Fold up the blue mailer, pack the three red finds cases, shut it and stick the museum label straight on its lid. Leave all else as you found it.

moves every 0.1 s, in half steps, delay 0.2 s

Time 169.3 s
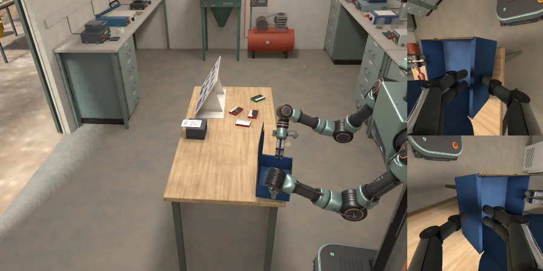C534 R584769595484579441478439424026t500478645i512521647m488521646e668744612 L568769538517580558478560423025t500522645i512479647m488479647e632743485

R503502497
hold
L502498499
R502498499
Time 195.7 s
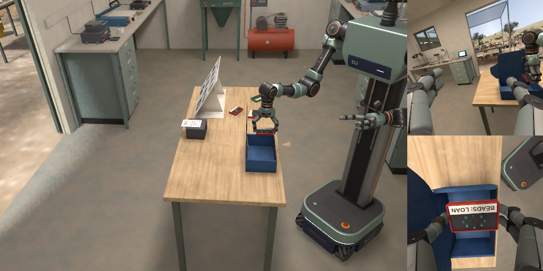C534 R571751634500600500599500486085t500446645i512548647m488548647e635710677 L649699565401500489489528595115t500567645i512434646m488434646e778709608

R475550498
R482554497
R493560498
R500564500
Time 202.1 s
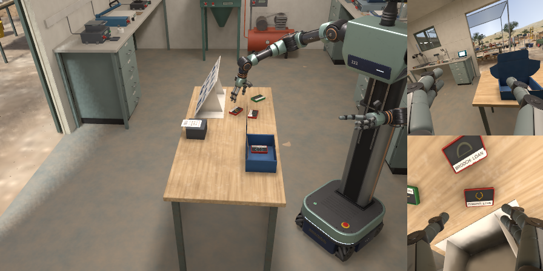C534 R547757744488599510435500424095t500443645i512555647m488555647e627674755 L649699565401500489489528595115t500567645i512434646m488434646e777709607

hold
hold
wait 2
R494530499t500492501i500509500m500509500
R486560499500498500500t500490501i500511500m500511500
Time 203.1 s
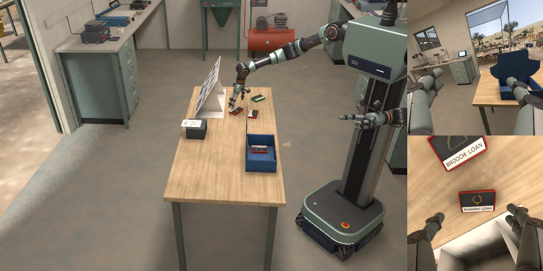C534 R543771743489599509437500423115t500433646i512566647m488565647e626687744 L649699565401500489489528595115t500567645i512434646m488434646e777709608

R502526499
R503528500
R500526500
R502524499
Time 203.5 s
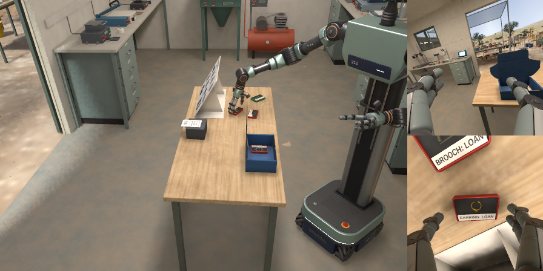C534 R543777743488599510437500422116t500433645i512566647m488566647e625691739 L649699565401500489489528595115t500567645i512434646m488434646e777709608

R502514499
R503502500
hold
R503498500
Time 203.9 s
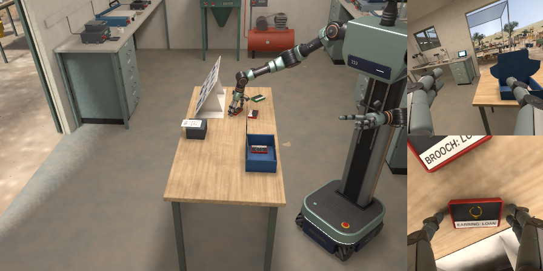C534 R543780743488599510437500422116t500433645i512566647m488566647e624692736 L649699565401500489489528595115t500567645i512434646m488434646e777709608

Ri500499500
hold
Rt500506500i500495500m500496500
hold
Ri500495500m500496500
Ri500494500m500496500
Rt500501500i500494500m500496500
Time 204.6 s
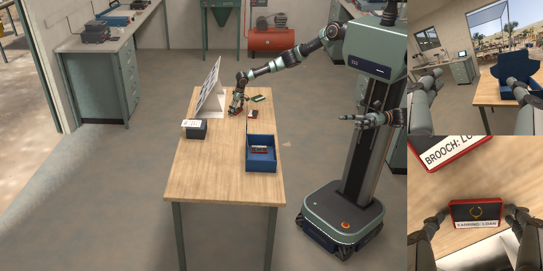C534 R543780743488599510437500422105t500439646i512562646m488560647e624692736 L649699565401500489489528595115t500567645i512434646m488434646e777709607

Rt500501500i500494501m500496500
Rt500502500i500494501m500496500
Rt500503500i500494501m500496500
Rt500503500i500494500m500496500
Rt500503500m500496500
Rt500503500i500494500m500496500
Rt500503500i500494501m500496500
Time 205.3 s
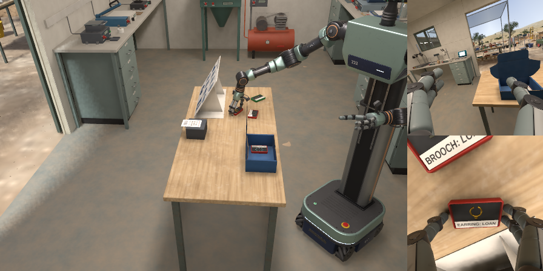C534 R543780743488599509437500422095t500443646i512556646m488554647e624692736 L649699565401500489489528595115t500567645i512434646m488434646e777709607

Rt500503500i500494501m500496500
Rt500503500i500494501m500496500
Rt500503500m500495500
Rt500499500m500501500
Ri500495500m500501500
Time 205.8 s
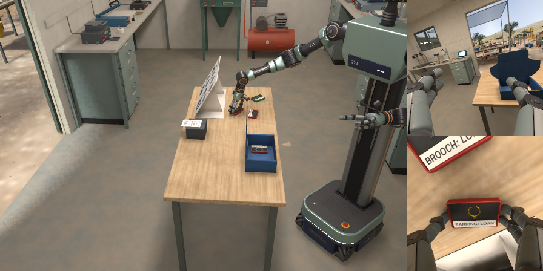C534 R543780743488599509437499422090t500445645i512553646m488551647e624692736 L649699565401500489489528595115t500567645i512434646m488434646e777709607

hold
Ri500495500
Ri500494500
hold
Ri500494501
Ri500494501
Ri500494501
hold
Rt500506500i500497500m500497500
Rt500512500i500493500m500493500
Rt500517500i500489500m500489500
Ri500487500
Rt500515500i500485500m500488500
hold
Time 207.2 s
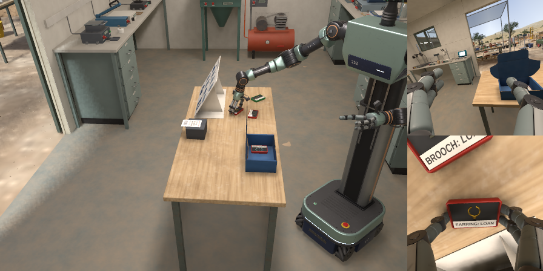C534 R543780743488599509437499422085t500448645i512550646m488550647e624692736 L649699565401500489489528595115t500567645i512434646m488434646e777709607

hold
R501478502
R503456500
R503438487500494497500
R507428471499486493500
R513438437498468488500
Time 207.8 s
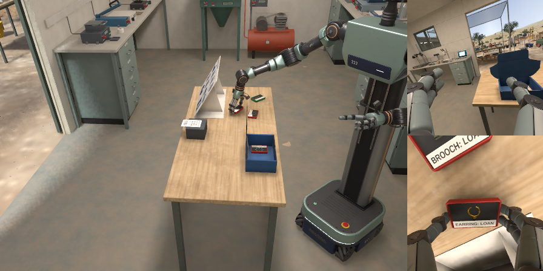C534 R543773742488599510438501421085t500447645i512549646m488549647e625689741 L649699565401500489489528595115t500567645i512434646m488434646e777709607

R519460407497450484500
R522474394497442484500
R524478394497442490500
R529482393498440494500
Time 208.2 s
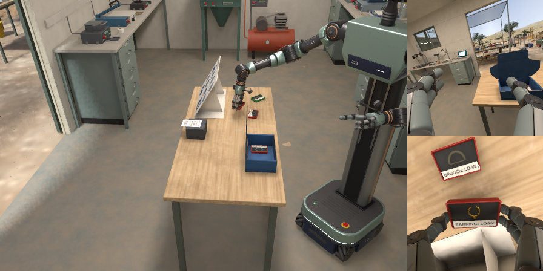C534 R547763724496600506468504405085t500447645i512549646m488549647e625690740 L649699565401500489489528595115t500567645i512434646m488434646e777709607

R534486397497438497500
R538486399496440498500
R541486399496442501500
R546484395495440504500
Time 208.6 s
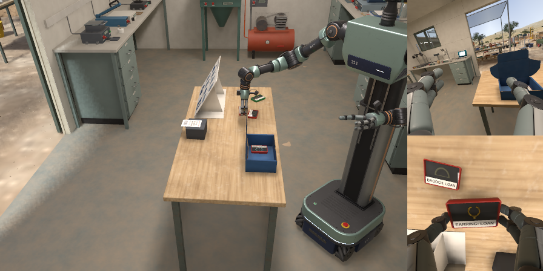C534 R552761704497600503508503400085t500447645i512549646m488549647e627697733 L649699565401500489489528595115t500567645i512434646m488434646e777709608

R550482394495438507500
R551480398496440508500
R551476398496440508500
R548474401496440508500
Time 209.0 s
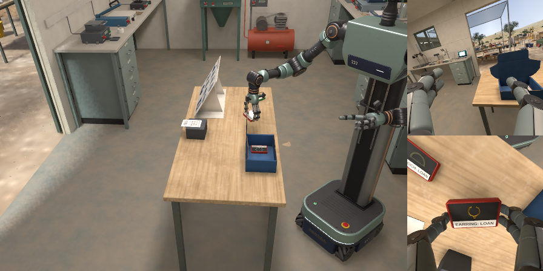C534 R562757681493600498552502415085t500447645i512549646m488549647e633706724 L649699565401500489489528595115t500567645i512434646m488434646e777709608

R543472398495440507500
R533476395495440504500
R520480393496438501500
R506492391495438497500
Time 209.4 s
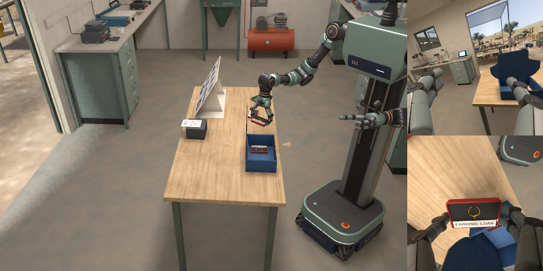C534 R572751656490599490587503451085t500447645i512549646m488549647e639713707 L649699565401500489489528595115t500567645i512434646m488434646e777709608

R497498396493444495500
R498500434496464495500
R501498479
hold
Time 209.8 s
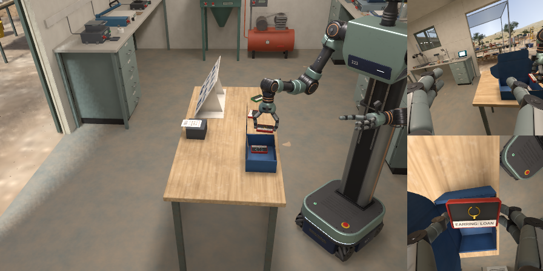C534 R572751635499599485599499487085t500447645i512549646m488549647e637713687 L649699565401500489489528595115t500567645i512434646m488434646e777709608

hold
hold
hold
R498500501
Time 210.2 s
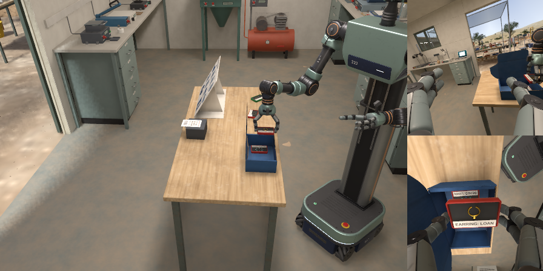C534 R573751635499599484599499488085t500447645i512549646m488549647e637713687 L649699565401500489489528595115t500567645i512434646m488434646e778709608

hold
hold
hold
R503498503
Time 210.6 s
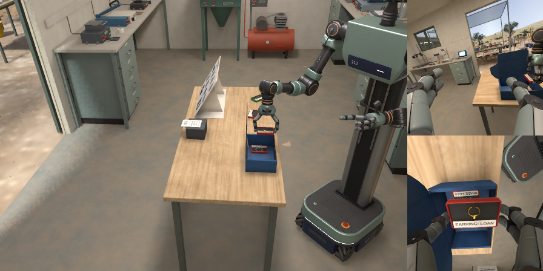C534 R572751635499599484599499488085t500447645i512549646m488549647e637713687 L649699565401500489489528595115t500567645i512434646m488434646e778709608

hold
hold
hold
hold
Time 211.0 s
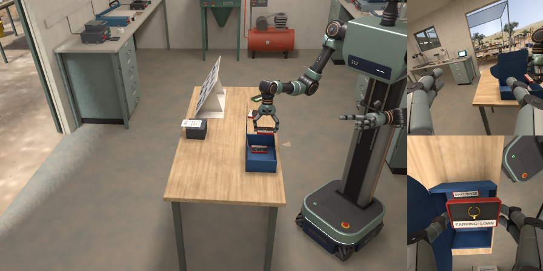C534 R572751635499599484599499487085t500447645i512549646m488549647e637713687 L649699565401500489489528595115t500567645i512434646m488434646e778709608

hold
R503496500
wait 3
R491504461
R479510421
R476512411
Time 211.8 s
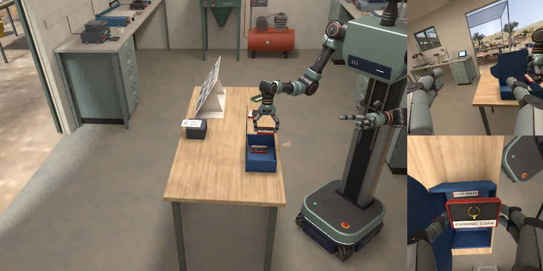C534 R571751632499599484599499487085t500447645i512549646m488549647e636712684 L649699565401500489489529595115t500567645i512434646m488434646e778709608

R478516430500500503500
R479530458
R479544487
R486558501
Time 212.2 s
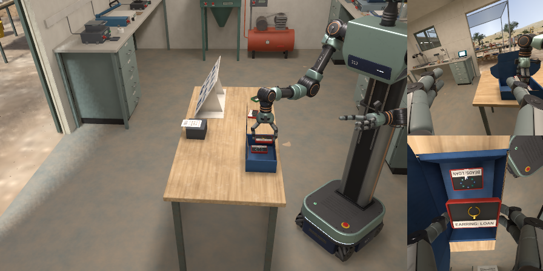C534 R566755617498599484599500488085t500447645i512549646m488549647e632707671 L649699564401500489489528595115t500567645i512434646m488434646e777709608

R495566504
R500562500
R502550499
R503536500
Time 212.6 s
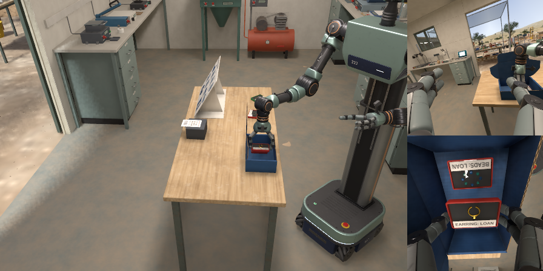C534 R564771616498599484599500488085t500447645i512549646m488549647e631705670 L649699565401500489489528595115t500567645i512434646m488434646e778709608

R503526503
R501522502
R501520502
R501510502
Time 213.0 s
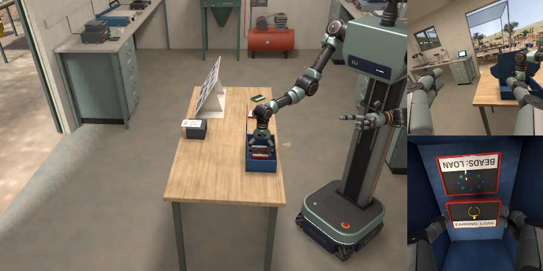C534 R564777616498599484599500488085t500447645i512549646m488549647e630705669 L649699565401500489489528595115t500567645i512434646m488434646e778709608

hold
R501498502
hold
Rt500511500i500490500m500492500
Rt500504500i500497500m500497500
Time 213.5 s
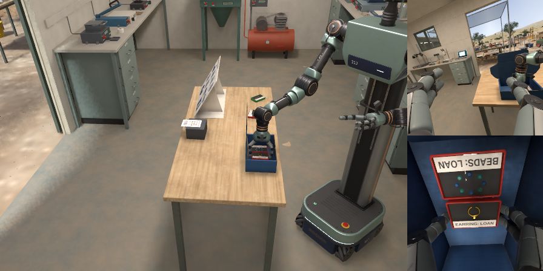C534 R564779616498599484599500487086t500446645i512549646m488549647e630704669 L649699565401500489489528595115t500567645i512434646m488434646e778709608

Rt500499500i500501500m500501500
Rt500498500i500502500m500502500
Rt500497500i500504500m500504500
Rt500496500i500504500m500505500
Rt500497500i500506500
Rt500499500i500503500
Rt500501500
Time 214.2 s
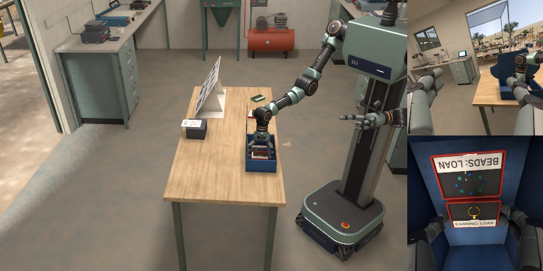C534 R564779616498599484599500487095t500442645i512554646m488554647e630704669 L649699565401500489489528595115t500567645i512434646m488434646e778709608

hold
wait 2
R501478502
R501456502
R501436502
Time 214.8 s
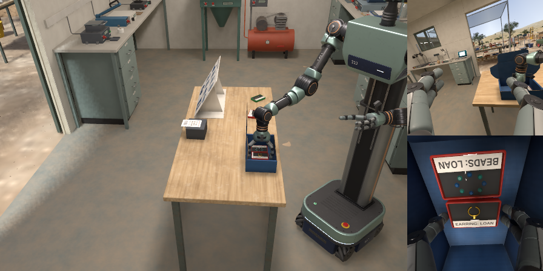C534 R564778616498599484599500488095t500443645i512556646m488555647e630705669 L649699565401500489489528595115t500567645i512434646m488434646e778709608

R504422502
R508416501
R517418502502500499500
R538436518503506497500
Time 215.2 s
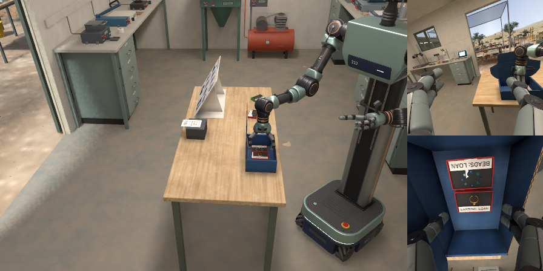C534 R564762616497599484599501487095t500443645i512556646m488555647e632706670 L649699565401500489489528595115t500567645i512434646m488434646e778709608

R553458539507514496500
R545480574512522498500
R528494604513530497500
R513504616510534500500
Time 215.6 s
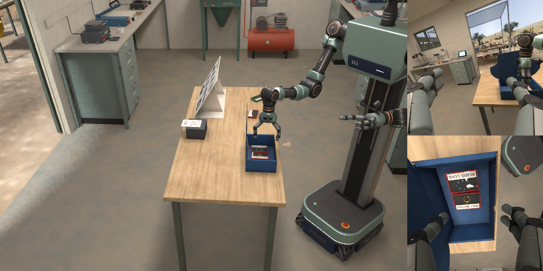C534 R573752625497599489597500478095t500443645i512556646m488555647e639711675 L649699565401500489489528595115t500567645i512434646m488434646e778709607

R503506617507536505500
R493512617502538509500
R484518616499538508500
R474528610503538500500
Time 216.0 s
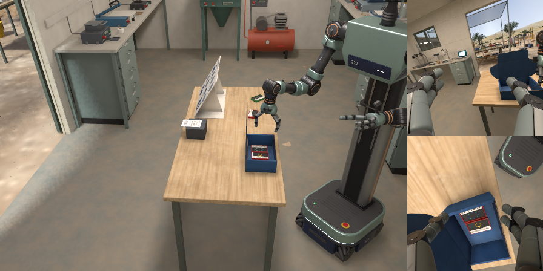C534 R574754651492600496588505452095t500443645i512556646m488555647e641715698 L649699565401500489489528595115t500567645i512434646m488434646e778709607

R466538603510538490500
R462544599517536483500
R465540593520532481500
R479522559514520486500
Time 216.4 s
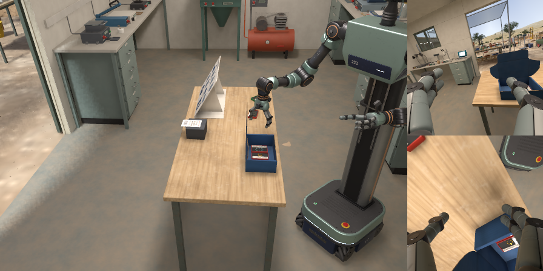C534 R567762674497600504571505430095t500443645i512556646m488555647e635710714 L649699565401500489489528595115t500567645i512434646m488434646e777709607

R495504519
hold
R506496501501500502500
hold
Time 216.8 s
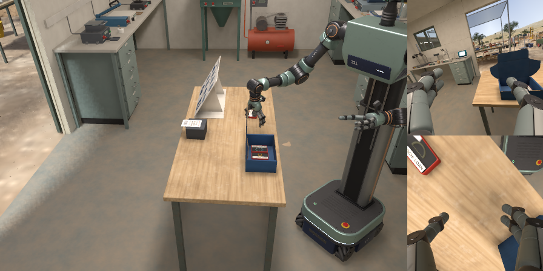C534 R564765682505599510565505424095t500443645i512556646m488555647e631708715 L649699565401500489489528595115t500567645i512434646m488434646e777709608

hold
B503503494
R502498499 B507508483
B512514471
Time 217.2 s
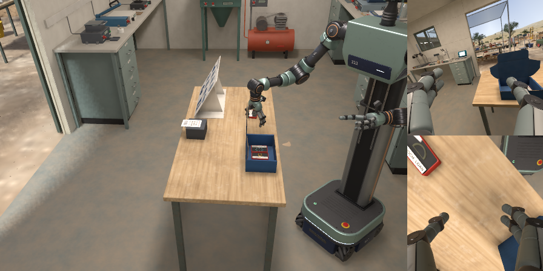C534 R564765683504599510564505423095t500443645i512556646m488555647e632708715 L648699565401500489490529595115t500567645i512434646m488434646e777709607

B517519461
B522523451
B526527441
B528529435
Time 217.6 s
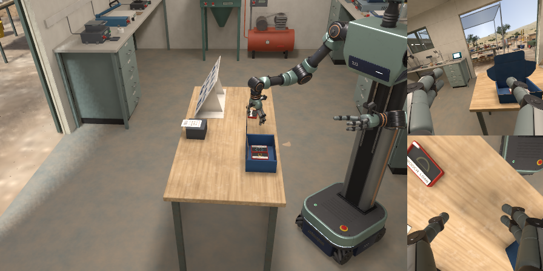C534 R568765691506599510553505415095t500443645i512556646m488555647e637708714 L635699563400500503503528596115t500567645i512434646m488434646e769709589

B531532428
B533533425
B534534423
B533533426
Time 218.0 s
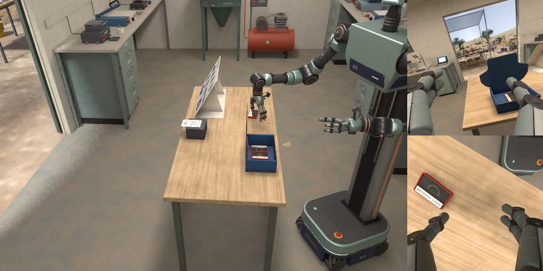C534 R575765704508599508533505406095t500443645i512556646m488555647e647708711 L612699565403500525524528593115t500567645i512434646m488434646e749709561

B532533427
B531531430
B528528436
B524525444
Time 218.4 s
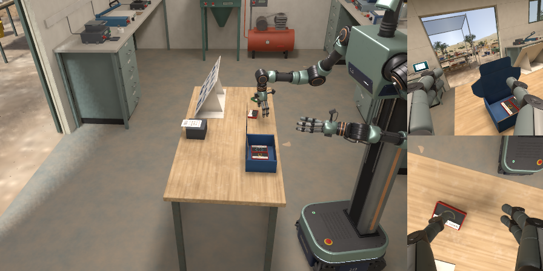C534 R584765715509599507511505401095t500443645i512556646m488555647e657708705 L589699570411500546544528585115t500567645i512434646m488434646e723709537

B520522452
B516517462
B511512474
B506507486
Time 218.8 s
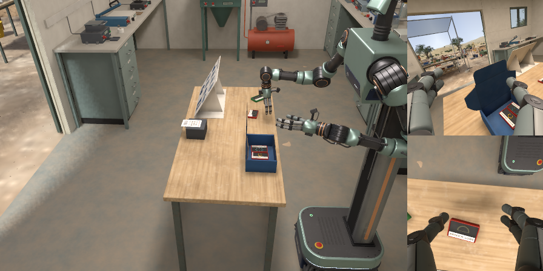C534 R590765720510599505499505400095t500443645i512556646m488555647e662708701 L577699576417500557554528579115t500567645i512434646m488434646e703709524

hold
hold
hold
hold
